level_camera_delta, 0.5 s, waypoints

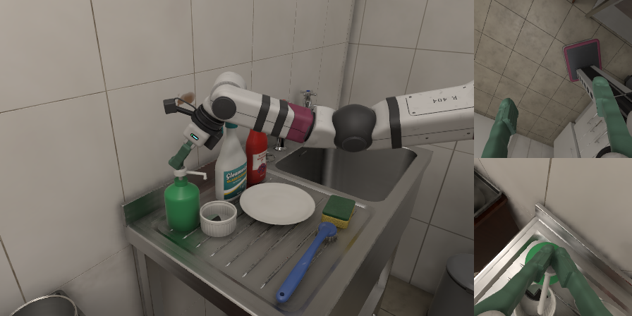R -134 330 659, -57 81 13, 21 0 98, 0. L 336 127 -59, 0 100 0, -10 0 99, 100. Camera 499, 0 44 90, 100 -1 0

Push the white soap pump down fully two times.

R499501500498500497500 L494500502500500499500
